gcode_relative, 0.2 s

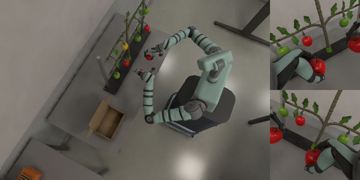R 564 -78 166, 2 41 -91, 100 -4 0, 45, tips 13 10 104, 17 67 105, 3 67 105. L 564 75 166, 2 -40 -92, -100 -4 0, 42, tips 12 -12 105, 18 -66 105, 4 -66 105. Base. Camera 333 661 1576, 14 -29 -95, -89 -45 1

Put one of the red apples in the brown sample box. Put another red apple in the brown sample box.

T1 G91 G1 X-0.4 Y0.9 Z0.3 A0.0 B0.0 C0.0 S30.0
T2 G91 G1 X-0.4 Y0.9 Z0.2 A0.0 B0.0 C0.0 S27.6
M100 (base) 0.6 26.7 0.1
